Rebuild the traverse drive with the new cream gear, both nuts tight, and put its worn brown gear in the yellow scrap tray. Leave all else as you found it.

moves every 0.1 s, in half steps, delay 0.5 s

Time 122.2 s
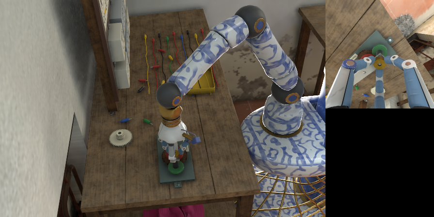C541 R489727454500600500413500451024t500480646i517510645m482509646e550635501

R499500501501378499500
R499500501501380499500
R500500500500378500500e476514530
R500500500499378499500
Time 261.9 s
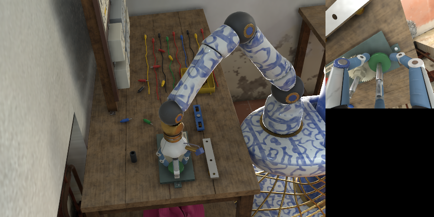C541 R489743454500600500418500443054t500465646i530518647m470518647e543639500

hold
R500496500
R500476500
R500452500
R501430501
R500418500t500503500i497499500m502499500
R499418501t500508500i493496500m507496500
R491428502t500506500i495497500m505497500
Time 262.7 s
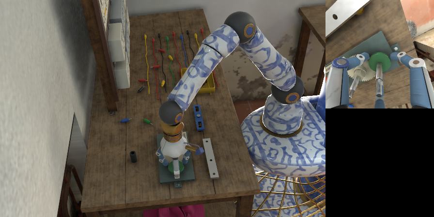C541 R489743454500600500418500443058t500463647i532518647m468518647e544639500

R463452515t500504499i495497499m506497499
R434480528t500502500i498499500m501499500
R413508539t500504500i496498500m504498500
R406522543
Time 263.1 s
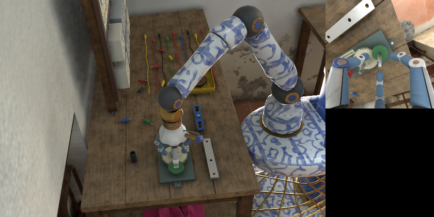C541 R489727454499600500418499443055t500465646i531518647m469518647e549636501

R406534543500500500500t500500501i499500500m501500500
R409544540t500504499i494497498m506497498
R415554537t500502500i498499500m501499500e433564510
R426560532t500503499i497498499m503498499
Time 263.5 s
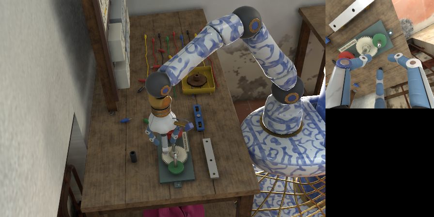C541 R480719459500600500418500443043t500471646i526515646m474515646e548636502

R449556522t500506498i493496497m507495497
R474546510t500500501i501500501m499500501
R490526504t500498501
hold
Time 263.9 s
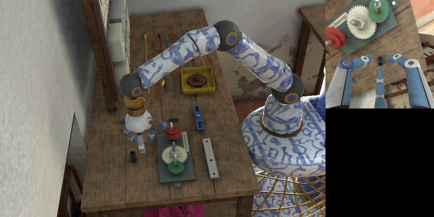C541 R460727467501600500418501443034t500474646i521513646m479513646e533647503

R500500500
hold
R500502500
R500520500
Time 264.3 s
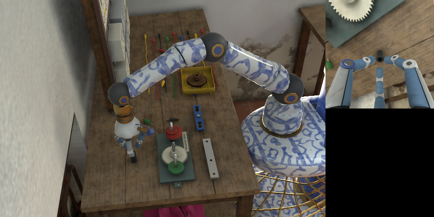C541 R451737471501600500418501443028t500477646i519511645m481511645e524658504

R501536499
R503540500
R500530500
R500516500
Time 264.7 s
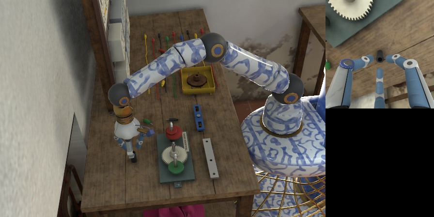C541 R451738471500600500418500443034t500475647i521512647m478512647e523658504

hold
hold
Rt500503500i497499500m503499500
Rt500508500i492496500m508496500
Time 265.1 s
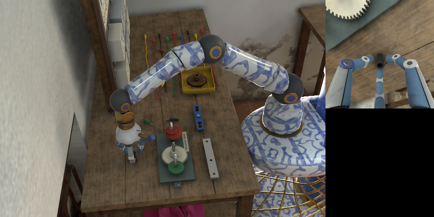C541 R451745471500600500418500443034t500475647i521512647m478512647e522660504

Rt500502499i497499499m503499499
Rt500505498i493496497m507496497
Rt500504500i497498500m503498500
Rt500503501
Rt500498500i501500500m499500500
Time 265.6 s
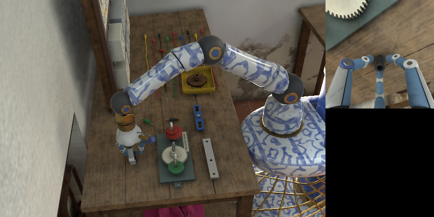C541 R451746471500600500418500443033t500475647i521512647m479512647e522660504

Rt500501498i496497497m504497497
Rt500505497i492495495m508495495
Rt500507497i491495495m509495495
Ri492496496m508496496
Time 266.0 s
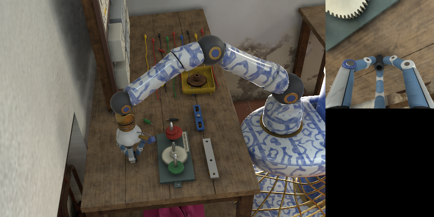C541 R451746471500600500418500443020t500481646i515509645m485509646e522660504

hold
hold
R500476500
R504450499m507495497
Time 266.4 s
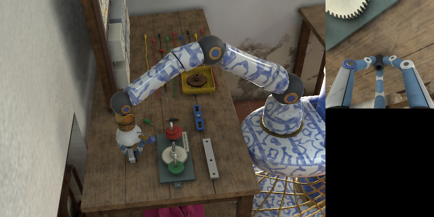C541 R451746471500600500418500443018t500481645i514508645m486508645e522660504

R524428491
R548420481
R568422470
R579432465
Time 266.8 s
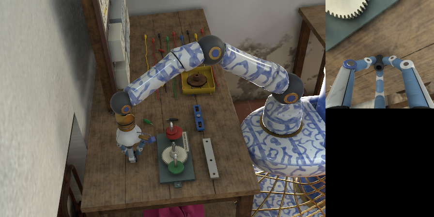C541 R451746471500600500418500443017t500482645i514508645m486508645e522660504

R585442463
R591448460
R595458459
R589470462
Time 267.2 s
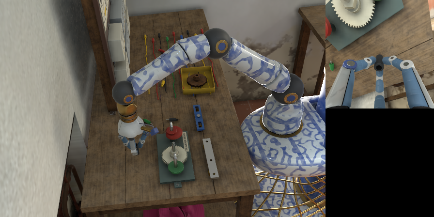C541 R456733469500600500418500443017t500482645i514508645m486508645e528653504

R569492469
R546508479
R522512491
hold
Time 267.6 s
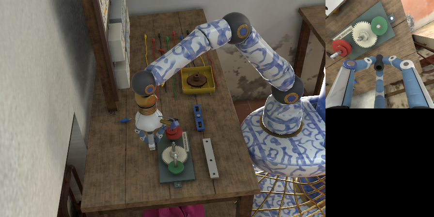C541 R474719461499600500418499443017t500482645i514508645m486508645e542640503

hold
hold
R499500499
R497504497501500499500
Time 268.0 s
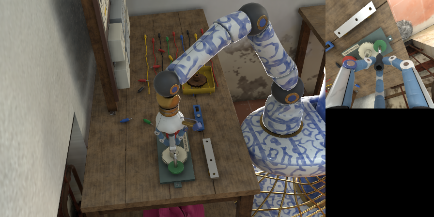C541 R489717455500600500418500443017t500482645i514508645m486508645e553634502

R496508496503500497500
R497510497
R500510500
R501510501
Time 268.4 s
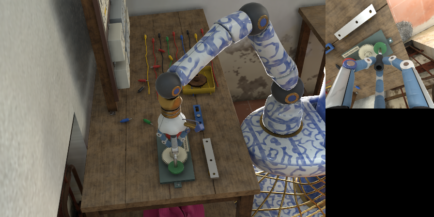C541 R490718455500600500418500443017t500482645i514508645m486508645e553634501

R500512500
R500512500
R500510500
R500510500
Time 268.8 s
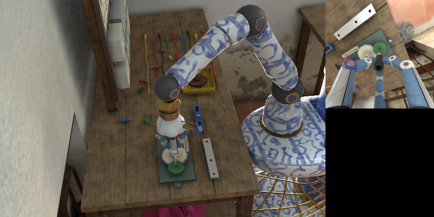C541 R489719454502600501418502443017t500482645i514508645m486508645e551635501

R500512500
R500512500
R500510500
R501510501
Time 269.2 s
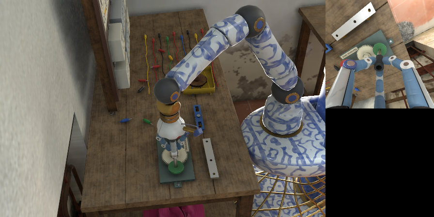C541 R489722454502600501418502443017t500482645i514508645m486508645e550635501

R501508501
R500500500
hold
hold
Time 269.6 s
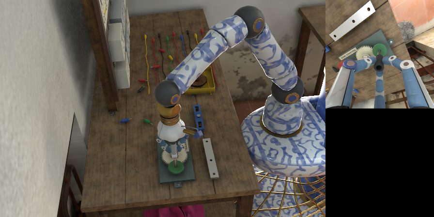C541 R489724454501600501418502443017t500482645i514508645m486508645e550636500

hold
hold
hold
hold
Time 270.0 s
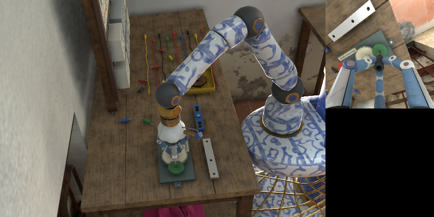C541 R489725454501600501418502443017t500482645i514508645m486508645e549636500

R499502501
R499502499
hold
R501502499
R503502500t500506498i493497498m508496496
R501502501
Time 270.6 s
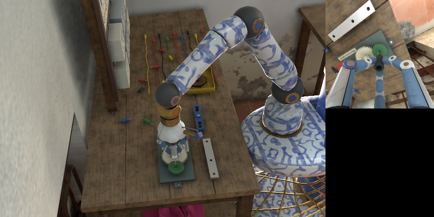C541 R489725454501600501418502443017t500482645i514508645m486508645e549636500

R503502503
R500502503i492496496m507495496
hold
R497500503
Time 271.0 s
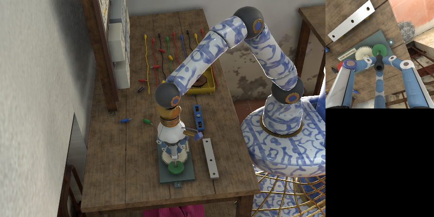C541 R489725454501600501418502443017t500482645i514508645m486508645e549636500

R499498501
hold
R500500497
hold
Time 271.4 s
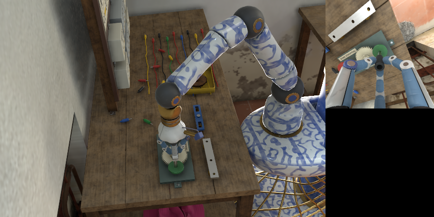C541 R489725454501600501418502443017t500482645i514508646m487508645e549636500

hold
hold
R500514500
R500530500
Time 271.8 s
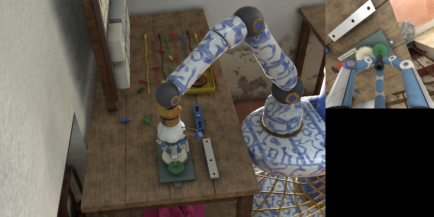C541 R489725454501600501418502443017t500482645i514508646m487508645e549636500

R500538500
R500536500
R500532500
R500522500t500505498i494497497m506497497
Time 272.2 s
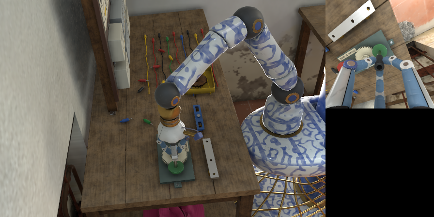C541 R489726454501600501418502443017t500482645i514508646m487508645e549636500

R501512499t500502499i498499499m502499499
Rt500499500i501500500m499500500
Rt500499500i501501500m499500500
Rt500499500i502501500m499501500
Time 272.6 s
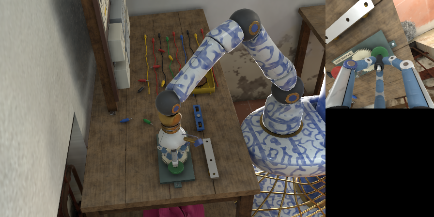C541 R489733454502600501418502443017t500482646i514508645m486508645e547637500

hold
hold
hold
R500474500
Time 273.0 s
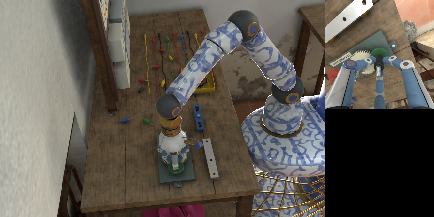C541 R489736454502600501418502443020t500481646i515508645m484508646e546638499

R500448500t500498500i502501500m499501500
R501432501t500491500i508505500m492505500
R500430503t500485501i514508501m487508501
R499440514500494500500t500482501i517510501m483510501
R499456528500488500500t500484500i516509501m484509501
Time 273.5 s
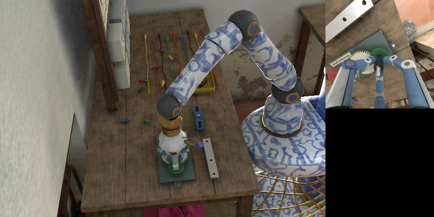C541 R489736454501600501418502443022t500480646i516509645m484509646e546638499

R499470544499484499500t500490500
R499480555499480499500
R500486559500476500500
R500490559500476500500i501501500
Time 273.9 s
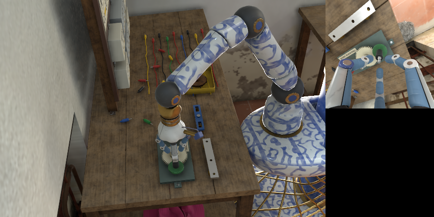C541 R489723454501600501418502443037t500472646i522513646m478513646e550635500

R500494559500478500500
R499498558500478500500
R499502558500478500500
R499506561500476500500
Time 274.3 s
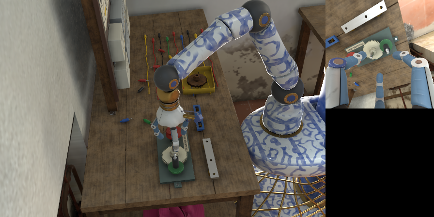C541 R489716463501600500425501434071t500456647i537521647m463522647e555633504

R499510561500476500500
R500516557500478500500
R499524547500482500500
R499534531500488500500
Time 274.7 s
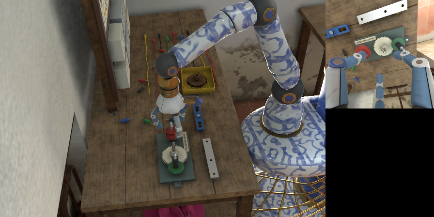C541 R489714475501600500438500422072t500456647i538522647m462522647e560630508

R499550517
R500564506
R500572500
R500568500
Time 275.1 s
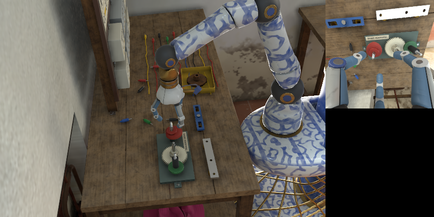C541 R489717488500600499452500412072t500456647i538522647m462522647e563629511

R501554499
R501538499
R500520500
hold
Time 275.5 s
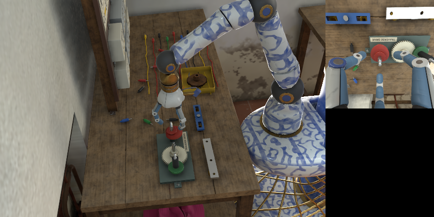C541 R488727492501600499457500410072t500456647i538522647m462522647e559631513

hold
Rt500503500i498499500m503499500
Rt500505500i493496500m504497500
Rt500505500i496497500m504497500
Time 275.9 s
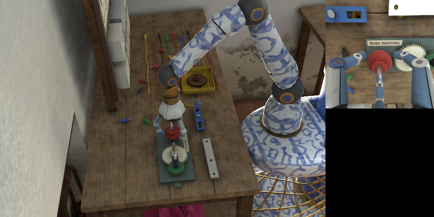C541 R488739492501600499457500410072t500456647i538522647m462522647e554633514

Rt500505500i496497500m505497500
Rt500505500i495497500m505498500
Rt500501500i499500500m501500500
Rt500503499i495497499m505497499
Rt500508498i490494497m511494497
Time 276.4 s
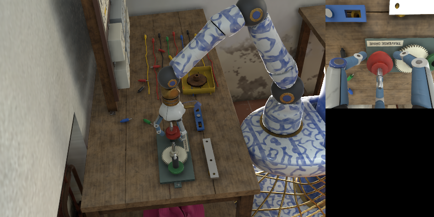C541 R488740492500600499457500410068t500458647i536521647m464521647e554633514

Rt500511497i486492495m515491495
hold
Rm513492496
hold
Ri487494496m513493496
R500494500
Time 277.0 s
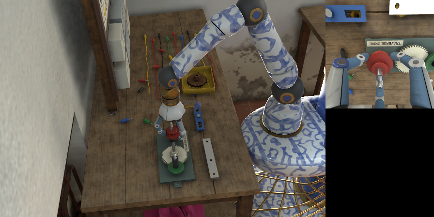C541 R488740492500600499457500410056t500464646i532517646m468518647e554633514

R500476500
R501452499
R501428499
R501416499500502500500
R500420492500514500500
R499434484500530500500
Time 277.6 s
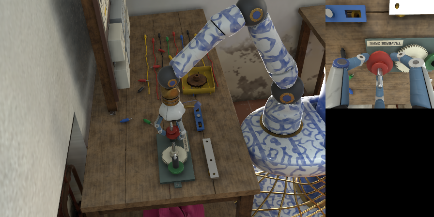C541 R488739492501600499457500410056t500464646i531517646m468518646e554633514

R498454474500548500500
R500472467500560500500
R500484465501564499500
R500490465500566500500
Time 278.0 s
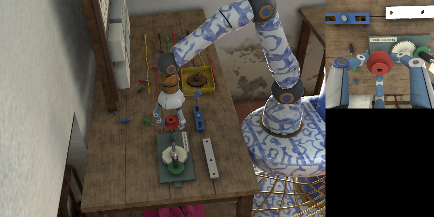C541 R489724492500600499455499411056t500464646i531518646m468518646e560630513

R497494464500566500500
R500496465500566500500
R500500465500566500500
R500502465500566500500e489504494
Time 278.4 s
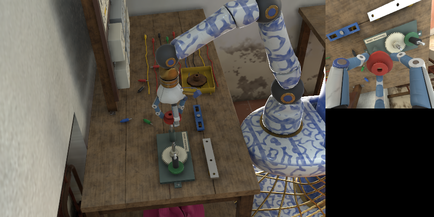C541 R488715486500600500426500433056t500464646i531518646m468518646e563629510

R499504466500564500500
R499510466499564501500
R500518465499562501500
R501530469500556500500
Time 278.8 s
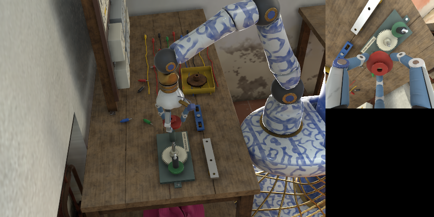C541 R488714478500600500403500476056t500464646i531518646m468518646e562630507

R501548480500536500500
R502558493500514500500
R500548500
R501534501
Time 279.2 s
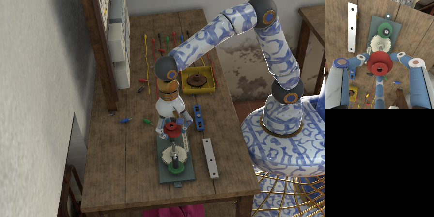C541 R488716471500600500403500523056t500464646i531518646m468518646e559631505

R501516501
hold
hold
hold
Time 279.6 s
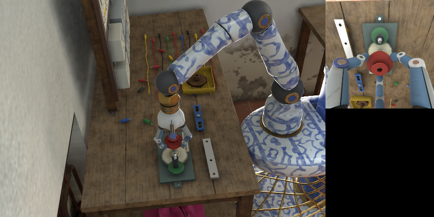C541 R489727467501600500410501544056t500464646i531518646m468518646e555633503

R499500499
R497502497500498500500
R499506499i488493496
R500508500500498500500
R500510500
R500510500
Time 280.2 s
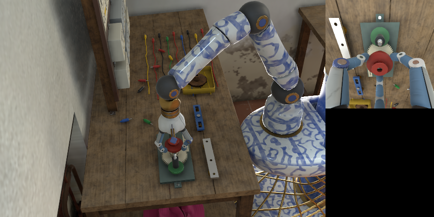C541 R489730467501600500410501543056t500464646i531518646m468518646e554633502

R500510500
R500510500
R500510500
R500498500
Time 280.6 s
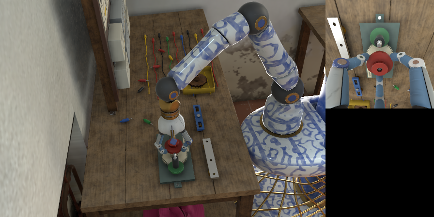C541 R488732467501600500409501542056t500464646i531517646m468518646e553634502

hold
hold
hold
hold
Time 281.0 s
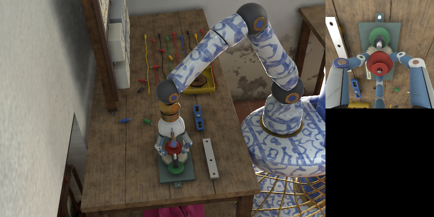C541 R488734467500600500409500542056t500464646i531517646m468518646e552634502

hold
hold
R500500500
hold
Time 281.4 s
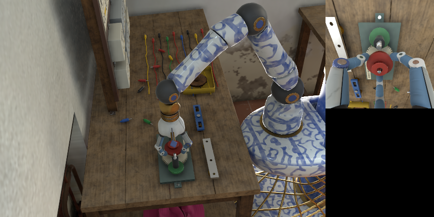C541 R488734467501600500409501542056t500464646i531517646m468518646e552634502

hold
R501500499
hold
R503500500
hold
R500500503
hold
R499500501
R497500500
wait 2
R501498499
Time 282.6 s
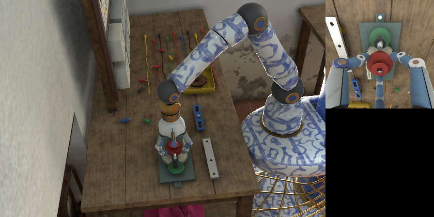C541 R488734467500600500409500542056t500464646i531517646m468518646e552634502

hold
hold
hold
R500500500
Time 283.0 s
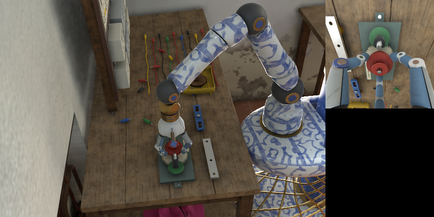C541 R488734467501600500409501542056t500464646i531517646m468518646e552634502

R500504500
R500506500
R500508500
R500510500
R500512500
R500510500
R500510500
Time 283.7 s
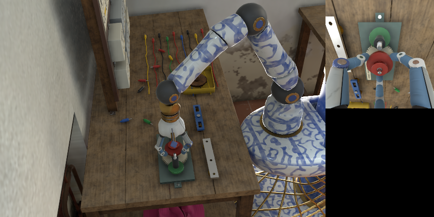C541 R488735467501600500409501542056t500464646i531517646m468518646e552634502

R500510500
R500510500
R500510500
R500510500
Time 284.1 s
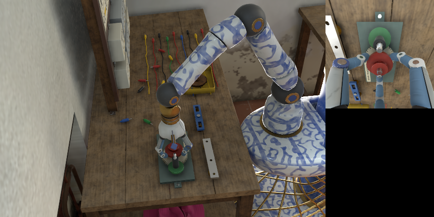C541 R488737467501600500409501542056t500464646i531517646m468518646e551635502

hold
hold
Ri489494497
R500500500t500505499i494497499m506496499
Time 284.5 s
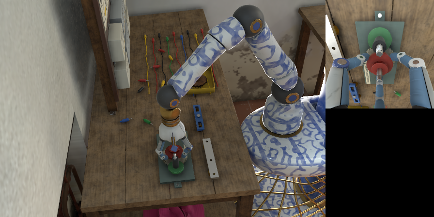C541 R488740467501600500409501542056t500464646i531517646m468518646e550636502

Rt500499500i500500501m500500501
Ri501500500m499500500
Rt500498500i501500500m499501500
Rt500498500i502501499m499501499
Rt500497500i502501500m498501500
Ri502501500
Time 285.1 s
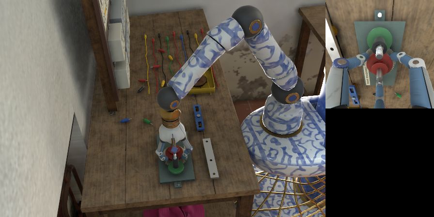C541 R488741467501600500409501542057t500464646i531518646m468518647e549636501

Rm499501500
Ri501501500
Ri501501500
Rt500499500
Ri501501500
hold
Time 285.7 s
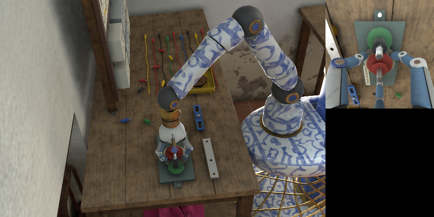C541 R488741467501600500409501542065t500460646i535519646m465520647e549636501

R500484500
R500462500
R500438500
R500418500m501500500
R504416507500498500500t500505500i496498500m505498500
R508426517500496500500
R518448540500488500500t500505500i496498500m505497500
R532472574501478499500t500504500i496498500
